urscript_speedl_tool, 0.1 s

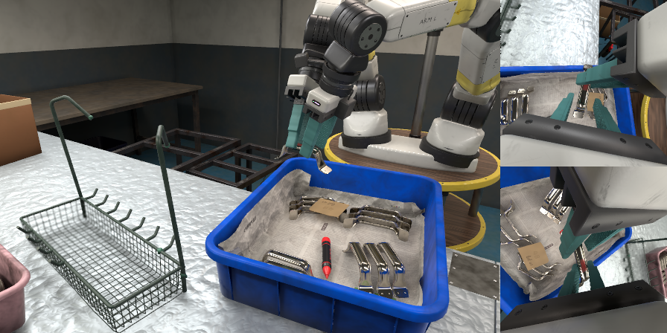R 104 257 775, -23 90 -38, -60 -44 -66, 20. L 140 251 744, -16 93 33, 67 -14 73, 45. Camera 472, 0 37 93, 100 -1 0

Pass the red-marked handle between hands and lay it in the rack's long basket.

speedl(in_tool([-0.052, 0.057, 0.036, -0.09, 0.01, 0.00]), a=5) # right
rq_move(254) # right
speedl(in_tool([-0.036, 0.008, -0.176, 0.00, 0.00, 0.00]), a=5) # left
rq_move(150) # left
